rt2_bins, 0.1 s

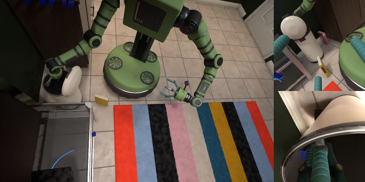R 474 -459 317, -2 -25 -97, -61 77 -18, 20. L 295 261 550, -9 -99 -7, -100 8 5, 102. Camera 785 84 1318, -44 3 -90, -36 91 21

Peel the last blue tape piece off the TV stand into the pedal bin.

0 128 128 128 128 128 128 205 128 128 128 128 128 128 0
